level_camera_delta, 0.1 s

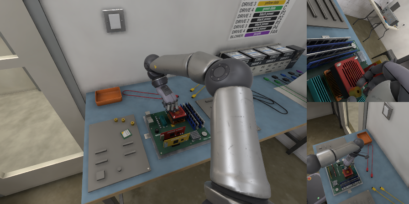R 67 417 416, 0 100 0, 60 0 -80, 11, tips 15 23 90, 15 56 92, 6 36 62, -8 34 55. Base. Head -30 42. Camera 476, 0 67 74, 100 0 0

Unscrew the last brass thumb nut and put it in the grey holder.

R499500501500570500501t500500501i500500499m500500500r500500500 B500500500 E499500
